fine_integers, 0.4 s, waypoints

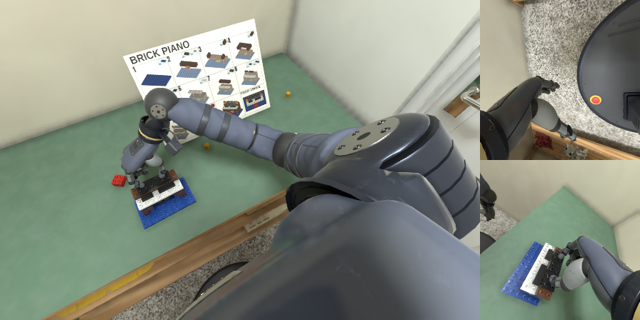R 466 -63 896, -8 1 -100, 22 97 -1, 26, tips 15 19 124, 15 76 125, 7 44 74, -10 41 66, -22 39 59. L 32 271 460, -72 -21 -66, -53 -44 72, 96, tips 15 12 123, 21 -106 124, 4 -106 125, -13 -107 122, -28 -104 102. Base. Head -43 58. Camera 100 -47 1436, 38 -36 -85, -69 -73 0
46648,-6349,89606,-3448,-30433,17,2610,1515,1861,12432,1515,7567,12542,650,4374,7387,-1001,4064,6558,-2167,3881,5940,3183,27113,46006,21282,-11728,-7810,9600,1507,1204,12307,2107,-10570,12422,401,-10623,12529,-1250,-10690,12154,-2810,-10442,10219,0,0,0,-7580,10118

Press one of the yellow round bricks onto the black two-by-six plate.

46785,-10490,91678,-5184,-30252,-151,2062,1512,2130,12412,1447,7169,12518,652,4374,7486,-1001,4064,6659,-2067,3881,5940,3180,27103,45989,21283,-11728,-7808,9600,1507,1204,12307,2107,-10569,12422,401,-10622,12529,-1250,-10690,12154,-2810,-10440,10220,0,-2,-5,-7577,10118
